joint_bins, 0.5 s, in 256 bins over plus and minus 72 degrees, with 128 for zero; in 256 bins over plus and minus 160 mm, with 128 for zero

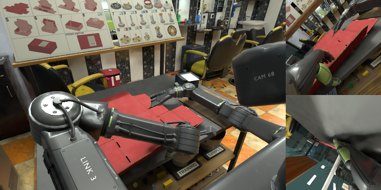R joints 63 31 -46 52 137 -62 105, 677 -138 966, 33 76 56, 10 56 -82, 29, tips 56 104 74, 27 141 100, 5 153 102, -17 145 97, -40 122 85. L joints 115 14 -103 135 57 -89 115, 364 -12 898, 21 -1 -98, -96 17 -20, 66, tips 15 -6 124, 21 -87 126, 4 -87 126, -13 -88 122, -27 -90 109. Torso joints 285. Base. Camera 11 252 1366, 77 -41 -49, -49 -87 -3

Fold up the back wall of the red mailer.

128 128 128 128 128 128 128 75 128 128 128 128 128 128 128 128 128 128 128 128 128 130 126 126 129 131 120 139 131 123 174 128 128 128 128 128 128 128 128 128 128 128 128 128 128 128 128 128 128 128
